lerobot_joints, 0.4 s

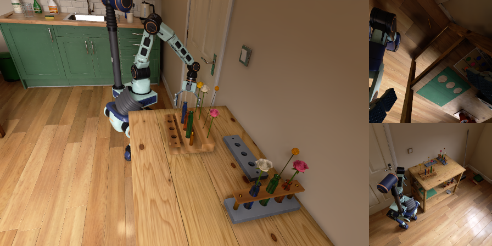R joints 100 19 49 127 136 -53 -50, 150 -354 754, -30 -17 -94, 49 -87 0, 138. Torso joints 145. Base. Camera -745 -1163 1491, 60 54 -58, 71 -70 9
{"j1.pos": 99.6, "j2.pos": 19.0, "j3.pos": 48.6, "j4.pos": 126.5, "j5.pos": 135.9, "j6.pos": -53.4, "j7.pos": -50.4, "grip.pos": 100, "t1.pos": 144.8, "forward.pos": 0.0, "left.pos": 0.0, "turn_left.pos": 0.0}

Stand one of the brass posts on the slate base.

{"j1.pos": 100.0, "j2.pos": 18.4, "j3.pos": 49.0, "j4.pos": 126.4, "j5.pos": 136.5, "j6.pos": -53.6, "j7.pos": -51.2, "grip.pos": 100, "t1.pos": 104.0, "forward.pos": 0.0, "left.pos": 0.0, "turn_left.pos": 0.0}
